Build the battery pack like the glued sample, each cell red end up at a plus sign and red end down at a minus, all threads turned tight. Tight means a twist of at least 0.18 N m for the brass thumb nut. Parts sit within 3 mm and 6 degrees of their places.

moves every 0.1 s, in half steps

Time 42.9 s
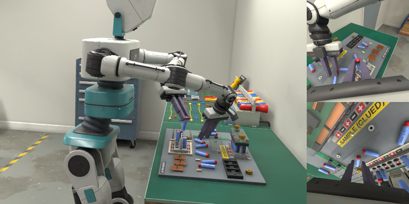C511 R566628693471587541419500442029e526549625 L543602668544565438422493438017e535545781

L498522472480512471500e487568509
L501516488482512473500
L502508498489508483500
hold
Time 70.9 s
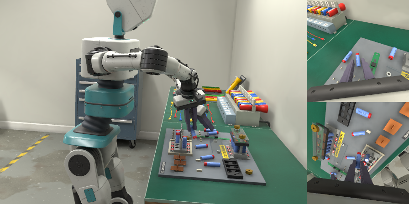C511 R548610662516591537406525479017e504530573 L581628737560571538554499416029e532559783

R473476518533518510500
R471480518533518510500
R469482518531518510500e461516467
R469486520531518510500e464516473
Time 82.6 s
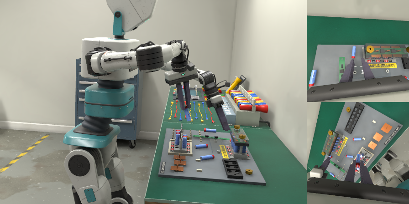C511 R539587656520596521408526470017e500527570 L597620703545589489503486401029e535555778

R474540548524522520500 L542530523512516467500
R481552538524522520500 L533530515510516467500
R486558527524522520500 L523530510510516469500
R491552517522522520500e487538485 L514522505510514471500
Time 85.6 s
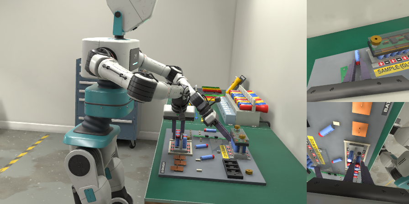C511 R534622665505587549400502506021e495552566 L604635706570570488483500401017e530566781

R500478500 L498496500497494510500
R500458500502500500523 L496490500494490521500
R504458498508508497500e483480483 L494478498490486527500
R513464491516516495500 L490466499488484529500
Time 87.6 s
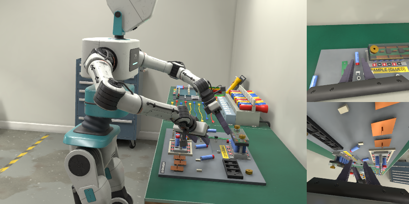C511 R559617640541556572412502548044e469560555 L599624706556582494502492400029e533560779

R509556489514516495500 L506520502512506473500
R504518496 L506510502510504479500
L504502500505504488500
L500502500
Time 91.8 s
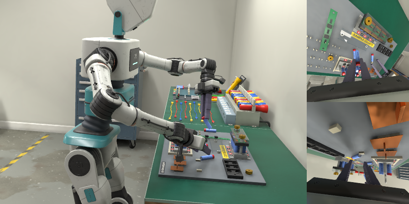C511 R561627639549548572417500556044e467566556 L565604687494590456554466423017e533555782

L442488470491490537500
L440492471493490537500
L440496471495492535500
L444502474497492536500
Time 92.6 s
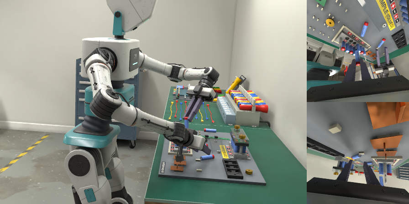C511 R561627639549548572417500556044e467566556 L544604677456572447575497434017e533564776

L498504498501498508500
hold
L500500502
hold
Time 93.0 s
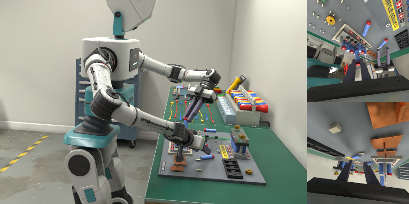C511 R561627639549548572417500556044e467566556 L543605677454571447575500434017e533564776

L500516502
L500546502500500502500
L502562500500500504500
L500554500
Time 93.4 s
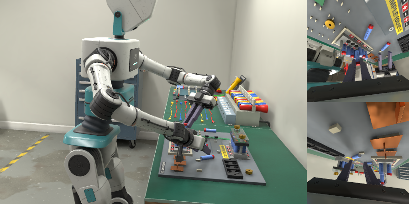C511 R561627639549548572417500556044e467566556 L543612677453570447575501434017e532568775

L500542500
L500534500
L502528500
L500524500
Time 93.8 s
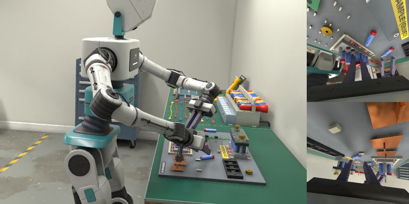C511 R561627639549548572417500556044e467566556 L544621677453570447575501434017e531571774

L500516500500500500510
L500506500500500500504
hold
hold
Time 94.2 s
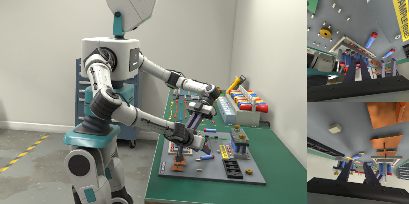C511 R561627639549548572417500556044e467566556 L544623677453570447575501434018e531572773

hold
hold
L500488500
L500466500e508478505
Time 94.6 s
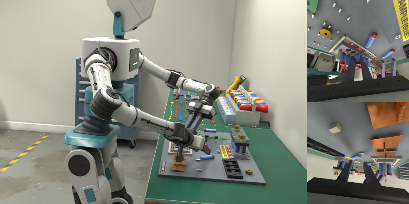C511 R561627639549548573417500556044e467566556 L543623677453570447575501434021e531572774

L502462502504502494508e512472503
L502480504511506487500
L506494502517508481500
L512496499520508474500
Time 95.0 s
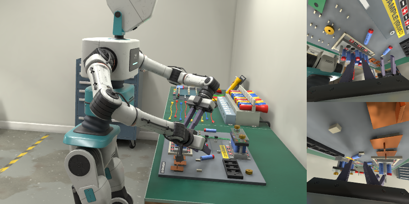C511 R561627639549548573417500556044e467566556 L544617678458578454573499432029e534566773

L516498499522508472500
L522502494522510472500
L525508492522510472500
R500500500 L528512494524510470500
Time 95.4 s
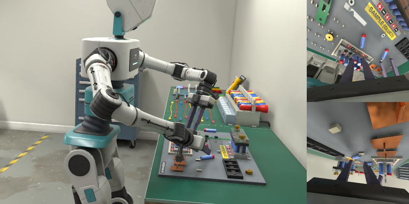C511 R561627639549548572417500556044e467566556 L548618677471591469568497427029e538559766

L526516494524510470500
L524518494522510472500
L522520496522510472500
L522520498522510472500
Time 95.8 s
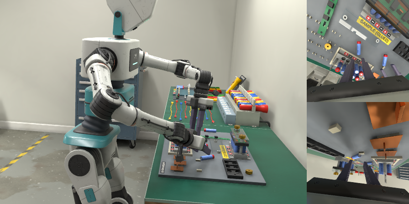C511 R561627639549548572417500556044e467566556 L554622676493599490560496420029e542555756

L518522499522510470500
L516522501522508470500
L512520503522508472500e503488460
L510518505522510472500e502484454
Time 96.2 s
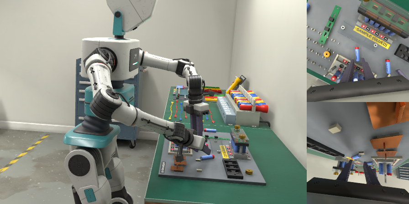C511 R561627639549548572417500556044e467566556 L558626676512599505555497416029e543552746

L508514503520510474500e501488456
L506508504518508477500e497498462
L504502504513506483500e498496474
L502500502
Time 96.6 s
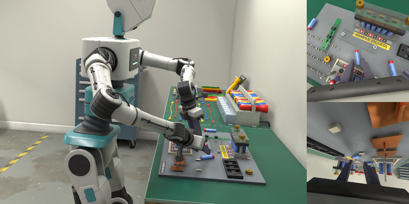C511 R561627639549548573417500556044e467566556 L559629677533593518548500412029e542550738

hold
hold
hold
L498520500
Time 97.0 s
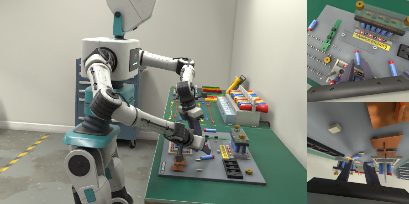C511 R561627639549548573417500556044e467566556 L560629677533593518548500412029e542550738

L500538500
L500534500
L498522500
L500510500
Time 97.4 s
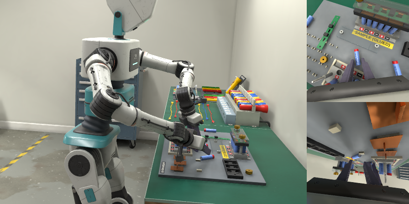C511 R561627639549548572417500556044e467566556 L559635677533593518548500412029e542554737

hold
hold
L500500500500500500471
hold
hold
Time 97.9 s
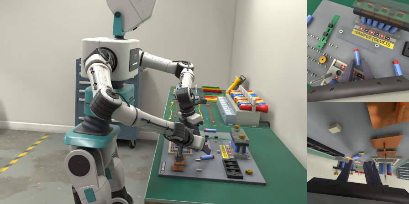C511 R561627639549548572417500556044e467566556 L560636677533593518548500412019e542554737

hold
hold
hold
L498496500494498506500
L494488496485496519500
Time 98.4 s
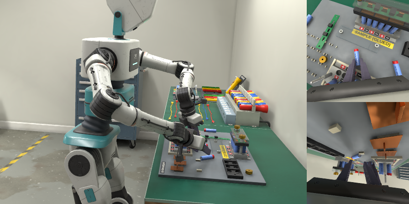C511 R561627639549548573417500556044e467566556 L559635677531594517549500413017e542554738

L492476495478494526500
L492458495476492528500
L492438495478494530500
L492422495478494530500
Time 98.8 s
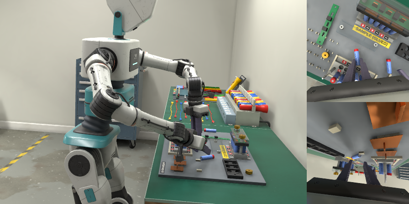C511 R561627639549548573417500556044e467566556 L557626676510600501553496415017e542553749

L490416497476494530500e501476540
L488414497476494528500e499476540
L488412499478494528500
L488412501478494530500
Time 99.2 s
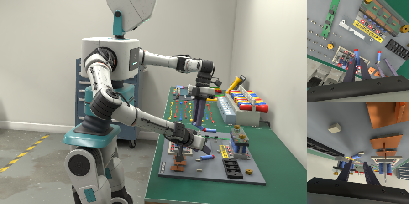C511 R561627639549548573417500556044e467566556 L555609675491598485558493419017e542548758

L486412505476492530500
L483414509478492530500
L477422518478494528500
L468434531478494528500
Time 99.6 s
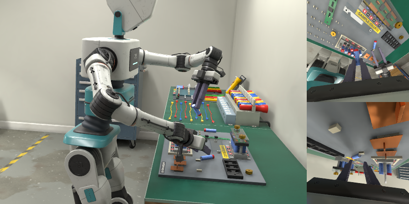C511 R561627639549548573417500556044e467566556 L551588677469588465564493424017e541547766

L466474533476494530500
L472530526476494530500
L479566516476494530500e469564542
L486578507476494530500
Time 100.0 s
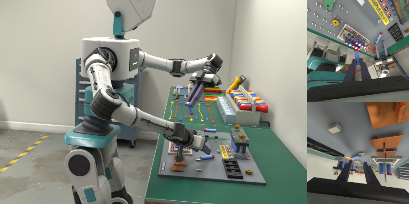C511 R561627639549548573417500556044e467566556 L545591683453571448570494428017e534558778

L492574501478494530500
L494562498478494528500
L496542496478494528500
L496524496478494528500
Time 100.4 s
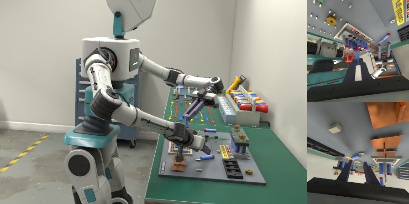C511 R561627639549548572417500556044e467566556 L543603683443552436573498432017e529571779

L498512496484494521500
L500504498493496509500
hold
hold
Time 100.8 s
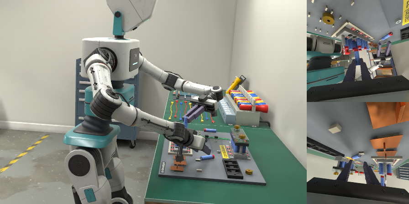C511 R561627639549548572417500556044e467566556 L543606682439538430576500435017e527575778

hold
R500504500 L500530500
R500510500 L500558500500502500500
R500512500 L498558498
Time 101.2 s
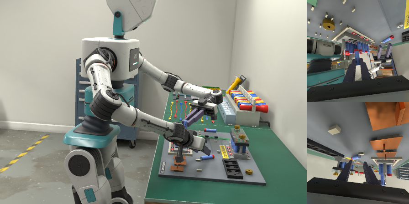C511 R560628639549548573417500556044e467566556 L543612682439538430575500434017e526578777

R500512498 L500546500
R500516498 L500538500
R500520500 L500532500
R500520500 L500526500
